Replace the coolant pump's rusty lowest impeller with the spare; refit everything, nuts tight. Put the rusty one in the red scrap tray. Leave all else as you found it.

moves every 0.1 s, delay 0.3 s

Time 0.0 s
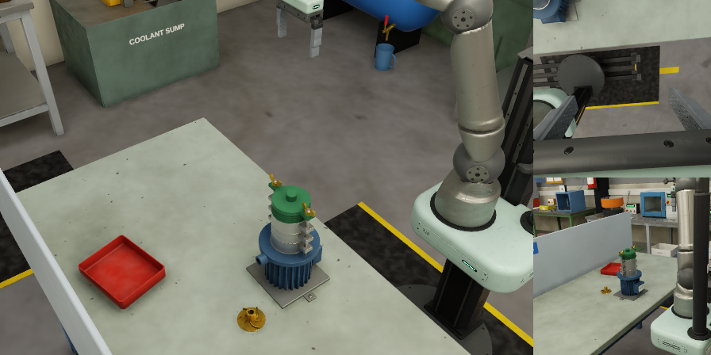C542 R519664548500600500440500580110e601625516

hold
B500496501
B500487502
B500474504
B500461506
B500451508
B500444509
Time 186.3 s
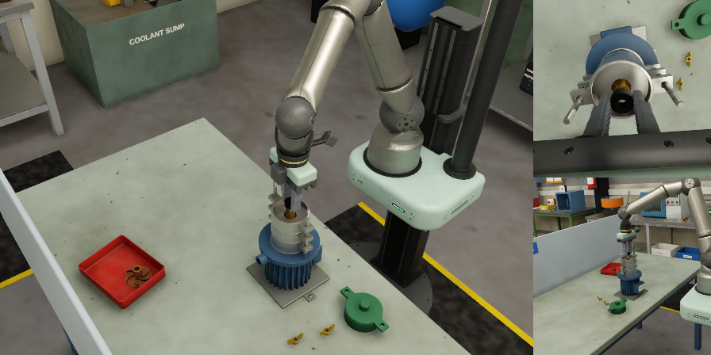C542 R515719469500600500553500415026e552630546

R500504500
R500504500
hold
R500500500
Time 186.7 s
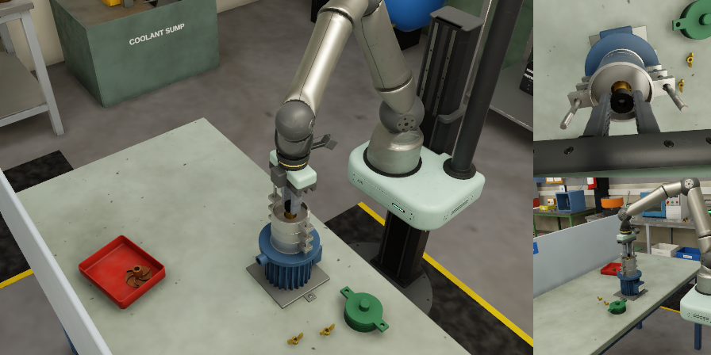C542 R515721470500600500553500415026e551630546

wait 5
R500500500500504500500
R500501500500525500500
R500501500500547500500
R500501500500557500500
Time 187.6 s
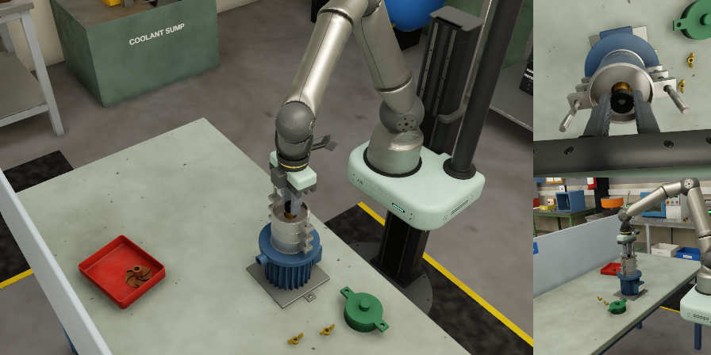C542 R515721470500600500552500415026e551630546

R500501500500559500500
R500501500500559500500
R500501500500559500500
R500501500500559500500
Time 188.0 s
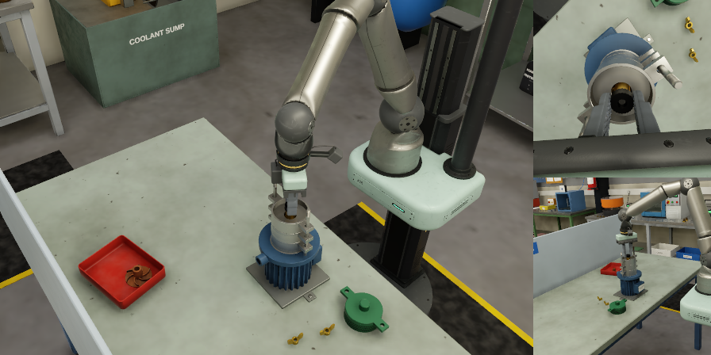C542 R515721470500600500485500401026e556628543

R500501500500559500500
R500501500500559500500
R500501500500559500500
R500501500500558500500
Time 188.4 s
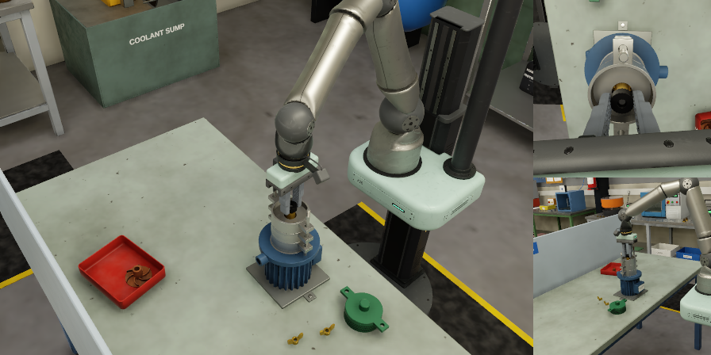C542 R515721469500600500420500440026e559628540

R500501500500559500500
R500501500500559500500
R500501500500559500500
R500501500500559500500
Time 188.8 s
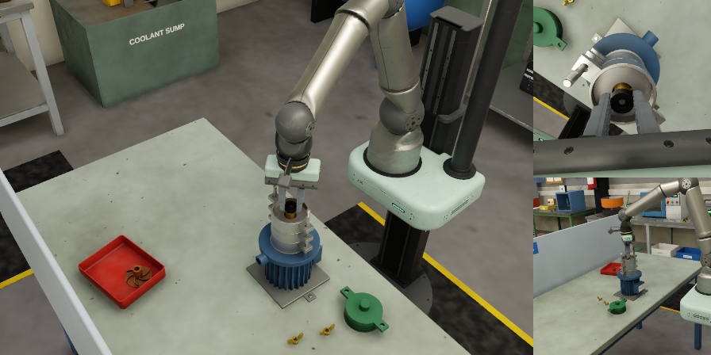C542 R515721469500600500403500524026e562627538

R500501500500559500500
R500501500500559500500
R500501500500559500500
R500501500500559500500
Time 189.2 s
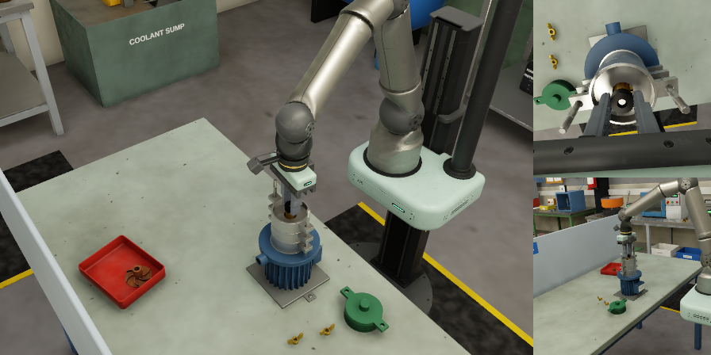C542 R515722470500600500469500595026e565627536

R500501500500559500500e501500499
R500501500500559500500
R500501500500559500500
R500501500500559500500
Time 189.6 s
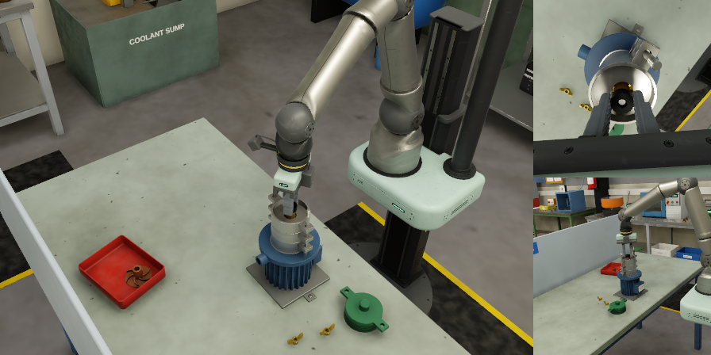C542 R515722470500600500545500589026e567627535

R500501500500554500510
R500501500500534500500
hold
hold
